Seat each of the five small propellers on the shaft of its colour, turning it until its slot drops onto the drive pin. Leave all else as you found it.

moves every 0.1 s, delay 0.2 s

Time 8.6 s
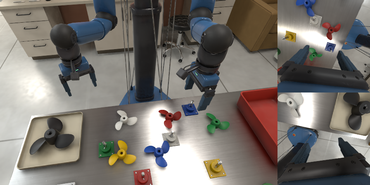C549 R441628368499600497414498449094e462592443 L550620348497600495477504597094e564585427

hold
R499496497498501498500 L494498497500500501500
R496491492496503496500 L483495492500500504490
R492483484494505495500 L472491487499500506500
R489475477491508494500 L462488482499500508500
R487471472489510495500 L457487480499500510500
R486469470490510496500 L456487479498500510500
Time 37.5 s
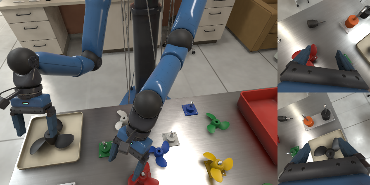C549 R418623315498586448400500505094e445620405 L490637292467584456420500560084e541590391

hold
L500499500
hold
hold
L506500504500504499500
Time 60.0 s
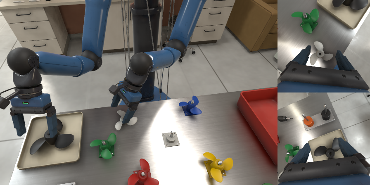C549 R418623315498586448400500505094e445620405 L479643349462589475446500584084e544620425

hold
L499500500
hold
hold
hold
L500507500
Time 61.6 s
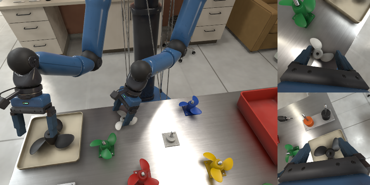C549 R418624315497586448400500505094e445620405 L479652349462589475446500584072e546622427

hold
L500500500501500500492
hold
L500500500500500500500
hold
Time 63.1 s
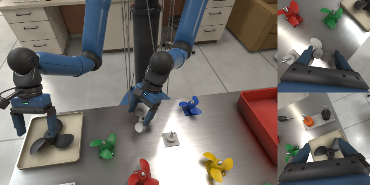C549 R418623315498586448400500505094e445620405 L503636337468589468429500570072e551620421

L542493478500489500500
L538498481500491500500
L530500485500494499500
L517503492500496499500
L505505498
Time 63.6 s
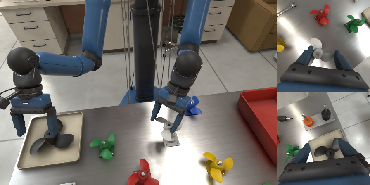C549 R418623315497586448400500505094e445620405 L524633327474589463418500558072e558619416

L500504500
hold
hold
hold
L499501501499500500500
L499502502
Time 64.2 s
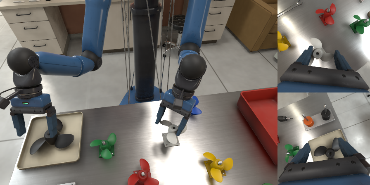C549 R418623315497586448400500505094e445620405 L525635326475589463417500556072e558619416

L500503502499500499500
L500504501
L500504500
L500505500
L499506500
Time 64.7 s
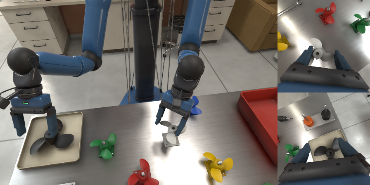C549 R418623315497586448400500505094e445620405 L525636326476589461417502556072e558620418

L500505501
L500504501
L500505501
L499506500
L499506500
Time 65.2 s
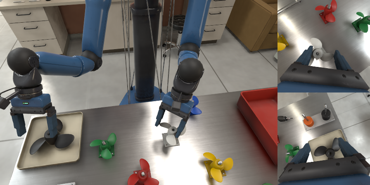C549 R418624315497586448400500505094e445620405 L525639326476589461417502556071e558621419

L499505500
L499505500
L499506500
L499506500500501501513
L499505500
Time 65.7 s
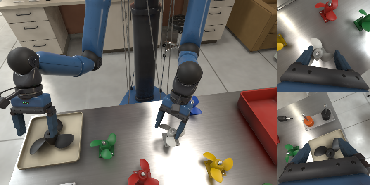C549 R418623315497586448400500505094e445620405 L525643326476589461417502556071e559621420

L499504500
hold
hold
hold
hold
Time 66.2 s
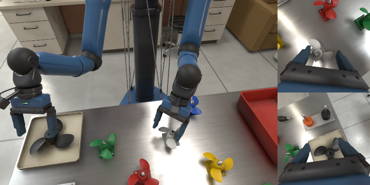C549 R418624315497586448400500505094e445620405 L524644326475589462418501557084e559622421

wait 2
L502490504
L503479509500500502510
L505470514498500503500
L506463516497500503500
L506460518497500502500
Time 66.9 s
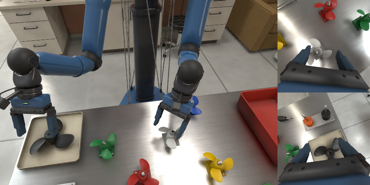C549 R418624315498586448400500505094e445620405 L525638329473588461418500557084e560622421

L506461518497500502500
L506469517497500502500
L505479515498500502500
L503489509
hold
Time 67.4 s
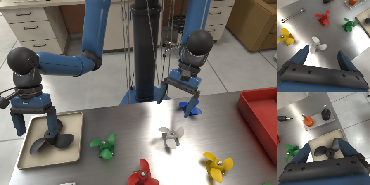C549 R418624315498586448400500505094e445620405 L529619338469584455418500557094e561623423

hold
L500500500
hold
hold
hold
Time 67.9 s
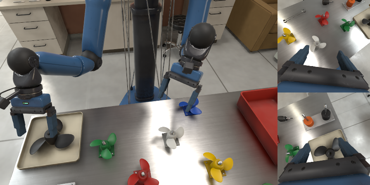C549 R418624315497586448400500505094e445620405 L529617340469584455418500557094e561623422

hold
hold
hold
hold
hold
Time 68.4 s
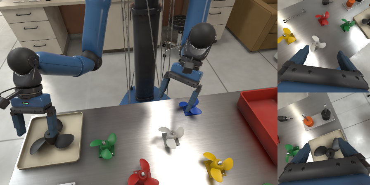C549 R418623315497586448400500505094e445620405 L529617340469584455418500557094e561623422

hold
hold
hold
hold
hold
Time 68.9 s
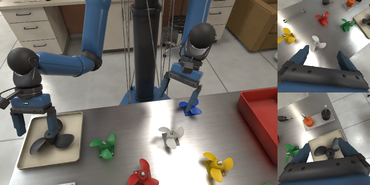C549 R418624315497586448400500505094e445620405 L529617340469584455418500557094e561623422

done
